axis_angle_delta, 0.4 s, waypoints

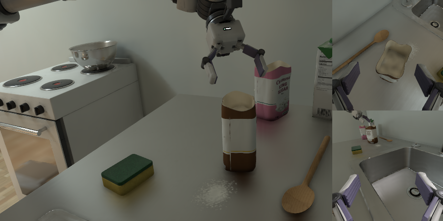R 614 -358 1008, 52 85 -7, 85 -53 -4, 96. L 827 316 1090, 48 -57 -67, -76 -65 0, 96. Camera 1024 -261 1272, -52 77 -37, 85 52 -11

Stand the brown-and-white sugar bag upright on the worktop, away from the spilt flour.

right position: 0.0 0.0 0.0; rotation: -0.70 -0.68 -0.23 0.1
left position: 0.7 -1.2 -3.6; rotation: -0.55 -0.48 0.69 2.8
